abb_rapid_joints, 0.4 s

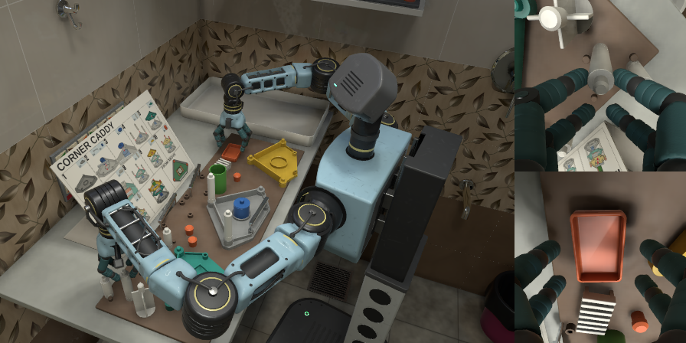R joints 105 35 -105 84 -77 85 33, 534 -167 62, 0 0 -100, -97 -25 0, 67, tips 19 -42 131, 19 42 131, -19 42 131, -19 -42 131. L joints 98 83 -86 99 93 -101 -114, 428 451 100, 0 0 -100, 65 76 0, 18, tips 19 17 130, 19 -17 130, -19 -12 130, -19 14 130. Torso joints 613. Base. Camera -134 835 904, 38 -68 -63, -85 -52 4
T_ROB_R: MoveAbsJ [104.6,34.9,-104.9,83.9,-77.4,85.0,32.7], vmax, fine, tool0;
T_ROB_R: g_MoveTo 67.5;
T_ROB_R: Set_thumb [18.6,-41.8,130.8];
T_ROB_R: Set_index [18.6,41.9,131.0];
T_ROB_R: Set_middle [-18.6,41.7,131.0];
T_ROB_R: Set_ring [-18.6,-41.9,131.0];
T_ROB_L: MoveAbsJ [97.5,83.0,-85.8,98.6,92.7,-101.1,-114.3], vmax, fine, tool0;
T_ROB_L: g_MoveTo 17.5;
T_ROB_L: Set_thumb [18.7,17.2,130.2];
T_ROB_L: Set_index [18.6,-16.6,130.4];
T_ROB_L: Set_middle [-18.6,-12.5,129.7];
T_ROB_L: Set_ring [-18.6,13.5,129.7];
Set_torso [612.7];
Set_base [0.0,0.0,0.0];

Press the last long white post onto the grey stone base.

T_ROB_R: g_MoveTo 68.0;
T_ROB_R: Set_thumb [18.5,-42.1,130.6];
T_ROB_R: Set_index [18.6,42.2,131.0];
T_ROB_R: Set_middle [-18.6,42.0,130.9];
T_ROB_R: Set_ring [-18.6,-42.2,131.0];
T_ROB_L: g_MoveTo 0.6;
T_ROB_L: Set_thumb [18.7,-0.3,121.7];
T_ROB_L: Set_index [18.6,11.2,116.0];
T_ROB_L: Set_middle [-18.6,13.3,116.1];
T_ROB_L: Set_ring [-18.6,-12.7,116.1];
Set_base [0.0,-0.1,0.0];
